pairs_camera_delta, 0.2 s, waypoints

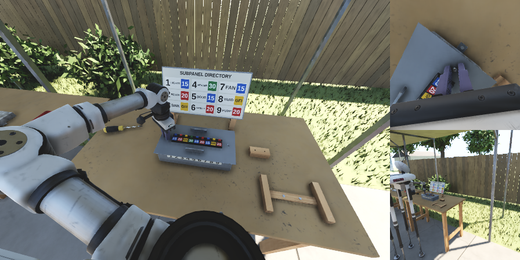R -135 27 666, 0 70 72, -66 -54 52, 15. Base. Head 10 46. Camera 585, 0 -70 -72

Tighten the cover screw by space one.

rotation rx=+0.0 ry=+0.3 rz=-0.4 grip=-15 | base forward=+0 left=+0 turn_left=+0.0
